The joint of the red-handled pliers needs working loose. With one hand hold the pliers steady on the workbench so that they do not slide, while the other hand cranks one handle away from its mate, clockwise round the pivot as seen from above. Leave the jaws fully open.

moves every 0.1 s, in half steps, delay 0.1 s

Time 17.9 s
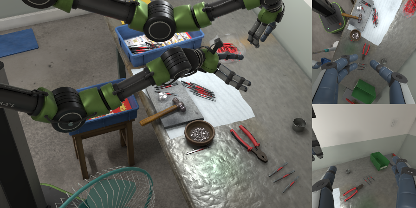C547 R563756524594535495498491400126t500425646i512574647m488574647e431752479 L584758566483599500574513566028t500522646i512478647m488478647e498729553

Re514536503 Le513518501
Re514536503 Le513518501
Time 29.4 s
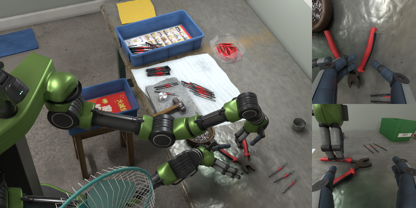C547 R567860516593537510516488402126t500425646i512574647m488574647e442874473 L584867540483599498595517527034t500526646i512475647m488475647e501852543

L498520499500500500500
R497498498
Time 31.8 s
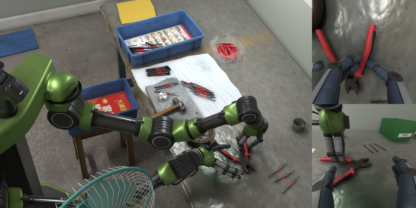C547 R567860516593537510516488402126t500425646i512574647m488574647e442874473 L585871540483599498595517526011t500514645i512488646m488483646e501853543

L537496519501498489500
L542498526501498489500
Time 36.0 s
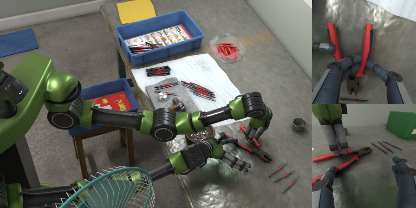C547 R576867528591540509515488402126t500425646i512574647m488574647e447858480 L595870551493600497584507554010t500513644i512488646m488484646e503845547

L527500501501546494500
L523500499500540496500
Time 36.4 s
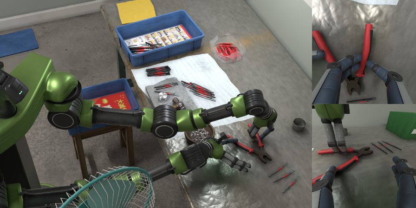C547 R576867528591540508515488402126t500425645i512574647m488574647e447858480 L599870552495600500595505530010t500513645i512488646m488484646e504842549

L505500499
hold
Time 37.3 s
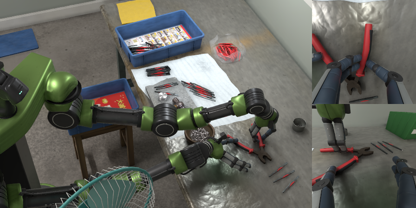C547 R576867528591540508515488402126t500425646i512574647m488574647e447858480 L600870551496600500597504526013t500514645i512486647m488483646e504841549

R490456497496500502500t500500499 L493444501499502497500t500504500i500497500m500496500
R483428493498500503500 L486418501498500496500t500509500i500491500m500492500
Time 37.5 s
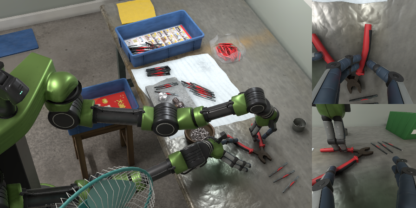C547 R576866528591541508515487402126t500424646i512574647m488574647e447858480 L601868552496600500597504525014t500515645i512485646m488482646e504841549

R475406488500500504500 L477400503494500494500t500515501i500485500m500487500
R466400483501500507500t500500501 L472394505491500492500m500491500
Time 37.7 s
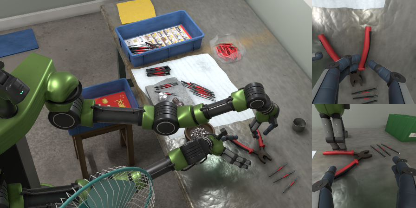C547 R575858528590542508515487402126t500425645i512574647m488574647e448856480 L599859552497600498597503525028t500522645i512479647m488476646e504838550

R465404480500500509500t500500501 L470398504490500490500m500494500
R465416480500500509500 L470410504490500490500t500504500
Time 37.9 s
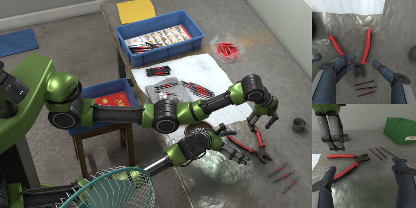C547 R572850526589544508515487402126t500424646i512574647m488574647e448855480 L597851552500600495597501525042t500529646i512471647m488471646e504837551

R472436484501500507500 L476432502492500493500
R483464490 L484460500
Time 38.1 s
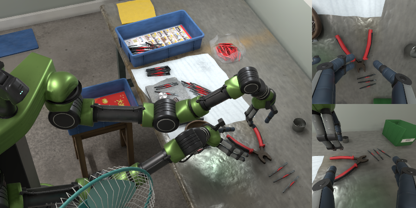C547 R569844525588546508516488402126t500425646i512574647m488574647e449854480 L595844552503600493597499525044t500531645i512470647m488470646e504837552

hold
L496496500498500499500
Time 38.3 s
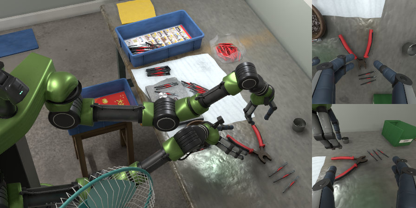C547 R569842524588547508516488402126t500425646i512574647m488574647e449853480 L594842552503600492597499525044t500531645i512470647m488470646e504836552

hold
hold
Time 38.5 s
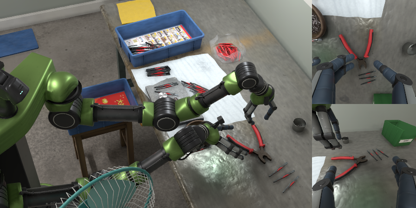C547 R569842524588547508516488402126t500425646i512574647m488574647e449853480 L594842552504600492597499525044t500531645i512470647m488470646e504837552

hold
hold
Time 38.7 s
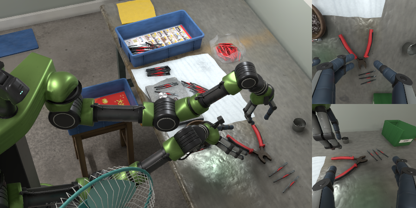C547 R569842524588547508516488402126t500425646i512574647m488574647e449853480 L594842552504600491597498525044t500531645i512470647m488470646e504837552

hold
hold
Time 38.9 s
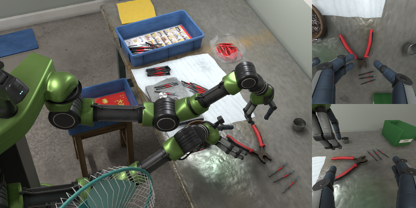C547 R569842524588547508516488402126t500425646i512574647m488574647e449853480 L594842552504600491597498525044t500531645i512470647m488470646e504837552

L497496498
hold
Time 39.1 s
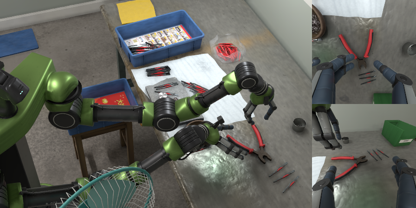C547 R569842524588547508516488402126t500425646i512574647m488574647e449853480 L594842552504600491597498525044t500531645i512470647m488470646e504837552

hold
hold
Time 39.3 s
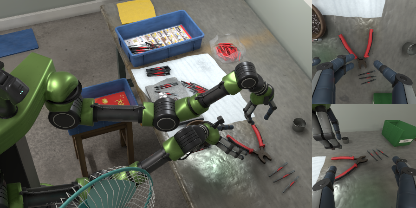C547 R569842524588547508516488402126t500425646i512574647m488574647e449853480 L594842552504600491597498525044t500531645i512470647m488470646e504837552

done
